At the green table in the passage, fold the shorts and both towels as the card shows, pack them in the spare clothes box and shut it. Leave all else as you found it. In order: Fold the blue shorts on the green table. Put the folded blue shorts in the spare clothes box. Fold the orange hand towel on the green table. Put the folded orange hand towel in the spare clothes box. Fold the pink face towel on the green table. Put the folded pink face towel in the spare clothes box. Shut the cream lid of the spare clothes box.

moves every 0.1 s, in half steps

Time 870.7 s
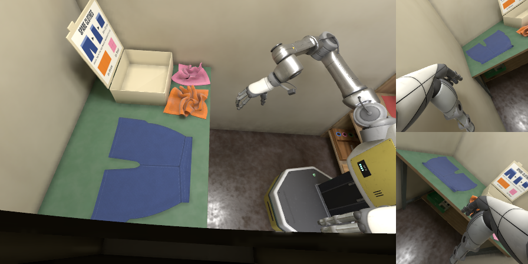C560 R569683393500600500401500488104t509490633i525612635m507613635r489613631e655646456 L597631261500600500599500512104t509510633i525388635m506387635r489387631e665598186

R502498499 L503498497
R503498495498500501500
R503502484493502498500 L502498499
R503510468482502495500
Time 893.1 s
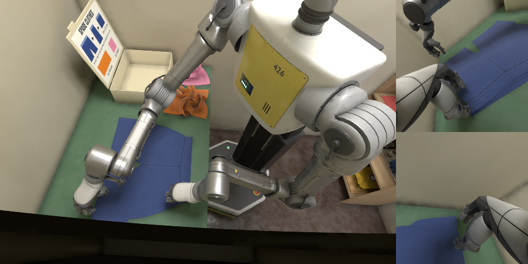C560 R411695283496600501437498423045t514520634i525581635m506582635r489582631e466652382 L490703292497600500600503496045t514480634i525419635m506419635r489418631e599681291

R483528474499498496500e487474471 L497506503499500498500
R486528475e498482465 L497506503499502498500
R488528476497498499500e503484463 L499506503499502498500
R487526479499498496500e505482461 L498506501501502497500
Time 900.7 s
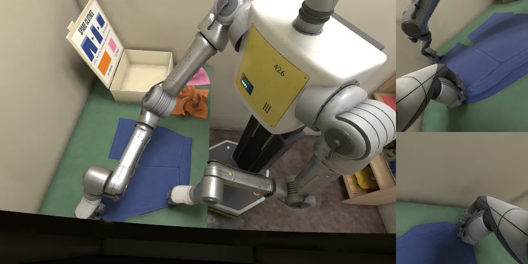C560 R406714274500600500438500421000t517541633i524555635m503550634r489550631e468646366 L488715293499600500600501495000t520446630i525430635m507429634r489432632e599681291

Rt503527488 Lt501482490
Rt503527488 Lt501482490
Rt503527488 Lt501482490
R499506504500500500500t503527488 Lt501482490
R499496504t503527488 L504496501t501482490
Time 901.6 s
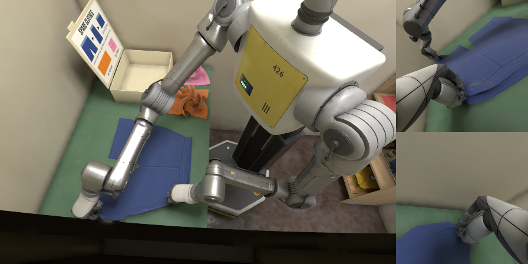C560 R406707275498600499438498422000t517542633i523556635m503549634r489550631e466648372 L489710294497600500600503494000t520446630i524430635m507430634r489432632e599681291

R501450516499502503500t503527488 L504470511497502505500t501482490
R502450518497502505500t503527488 L502470512497502505500t501482491
R503450522497502505500t503527488 L502472514499504504500t501482491
R501452525t503527488e485498532 L503472516499504504500t501482490i498516495r500501500
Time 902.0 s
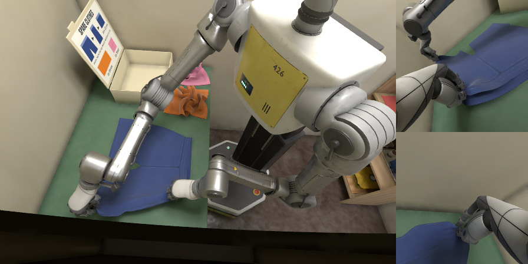C560 R406697279495600497437495423000t517542633i523556635m503550634r489550631e464649379 L489704296494600499599506492000t520445630i524430635m507431633r489432632e600681292

R502452527499502503500t503527487e483496533 L505472515497502505500t501482490m500505499e496500495
R502454527497502505500t503527487 L503472518497502503500t501482490e494498487
R501454531t503527487 L503474518497502503500t501482490e493498483
R502456533499502503500t503527487 L504476520499502504500t501481490i499517494e495498483
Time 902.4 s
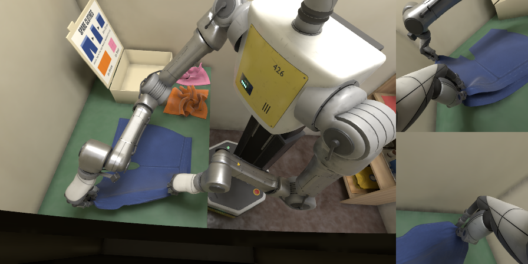C560 R406688285492600496436492423000t517542633i523556635m503550634r489550631e461650386 L489698299491599497599509490000t520445630i524430635m507432634r489433632e599680290

R504458534499502503500t503527487 L504476520499502504500t501481490
R503460537499502503500t503527487 L503476522497504503500t501481490r500501500
R502460539497502503500t503527487 L503478524497504503500t501481490m499505498
R502462541t503527487 L503478524497502503500t501481490
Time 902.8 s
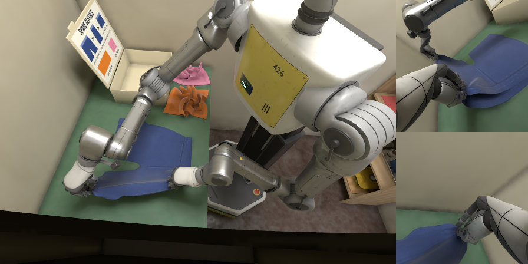C560 R407679292490599494435489425000t517542633i524556635m503550634r489550631e460650394 L489693304488599495598512487000t520444630i526430635m507432634r489434632e598681290

R502464541499502503500t503527487 L503478524497502503500t501482490i497518494
R503466543499502503500t503527487 L504480526497502503500t501482490e490500503
R504468545499502503500t503527487 L504482526497502503500t501482490m500505498e486498483
R504470545499502503500t503527487 L505484528497504503500t501481490e485498478
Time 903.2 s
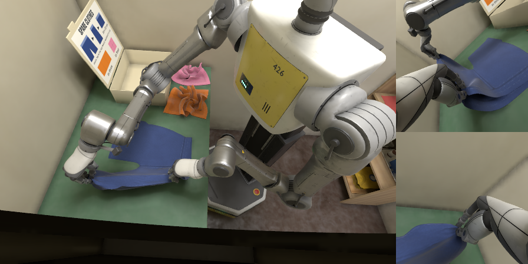C560 R407673301488599493435487426000t517542633i524556635m503550634r489550631e460651403 L490689309485599493598514486000t520444630i525430635m506432634r489434631e597681290

R502472546t503527487 L505484528t501481490e486502494
R504478539498500501500t503527487 L503486524498502501500t501481490
R503486522t503527487 Lt501481489
Rt503527487 Lt501481489m500506498r500501500
